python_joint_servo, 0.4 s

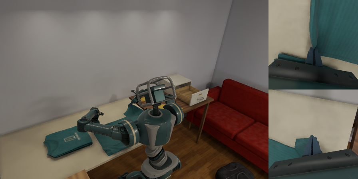R joints 77 42 -82 72 -96 51 -4, 657 -226 870, 48 32 -82, 54 -84 -1, 3. L joints 89 44 -104 86 -92 72 -47, 528 251 820, 6 0 -100, -100 0 -6, 3. Torso joints 337. Base. Camera -744 755 1944, 72 -52 -46, -57 -82 5
right.servo_j([1.343, 0.738, -1.425, 1.263, -1.680, 0.898, -0.071])
right.gripper.move(0.003)
left.servo_j([1.559, 0.768, -1.822, 1.501, -1.603, 1.262, -0.822])
left.gripper.move(0.003)
torso.move(0.337)
base.move(0.000, 0.000, 0.000)

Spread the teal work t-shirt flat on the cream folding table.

right.servo_j([1.410, 0.852, -1.408, 1.473, -1.693, 0.994, 0.044])
right.gripper.move(0.000)
left.servo_j([1.588, 0.850, -1.827, 1.661, -1.700, 1.215, -0.720])
left.gripper.move(0.002)
